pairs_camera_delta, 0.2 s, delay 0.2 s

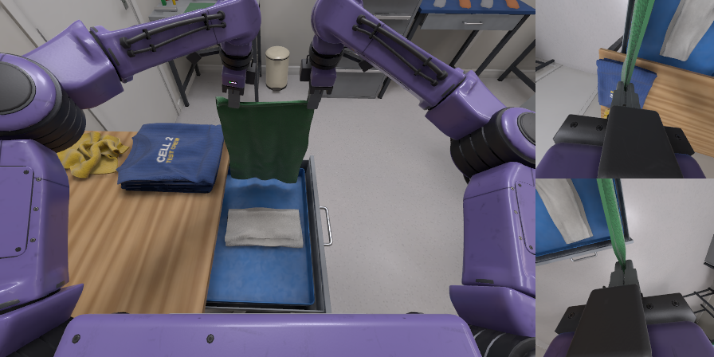R 119 -202 573, 0 41 91, 3 -91 41, 6. L -89 -206 577, -16 39 91, -4 91 -40, 5. Base. Head 0 56. Camera 1481, 0 -56 -83

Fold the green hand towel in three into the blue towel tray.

R: position x=+1 y=-1 z=+10 rotation rx=+0.0 ry=+0.2 rz=+0.1 grip=+1 | L: position x=-1 y=+1 z=+6 rotation rx=-0.1 ry=-0.1 rz=+0.2 grip=-5 | base forward=+0 left=+0 turn_left=+0.0
